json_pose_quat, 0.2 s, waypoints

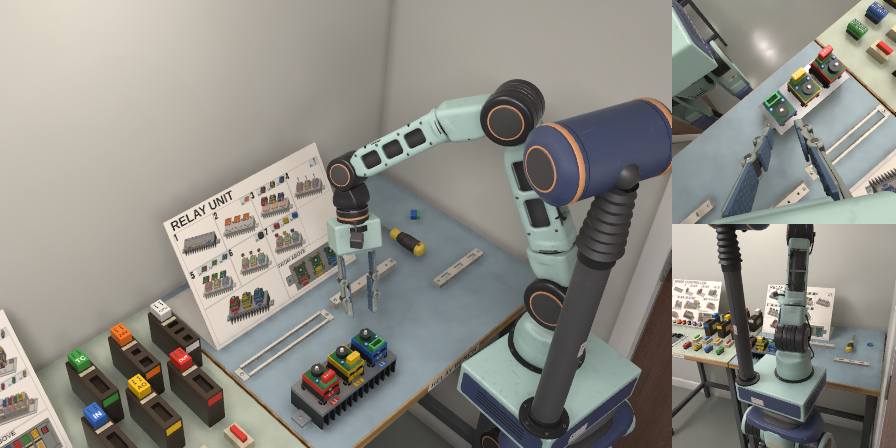R 334 218 144, -37 13 -92, 33 94 0, 38. Base. Camera -537 1030 1382, 58 -49 -65, -62 -78 4
{"arm": {"position": [0.334, 0.218, 0.144], "rotation": [0.195, -0.166, -0.966, -0.035], "gripper": 0.038}, "base": [0.000, 0.000, 0.000]}

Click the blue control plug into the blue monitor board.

{"arm": {"position": [0.393, 0.137, 0.130], "rotation": [0.081, -0.365, -0.927, -0.031]}}
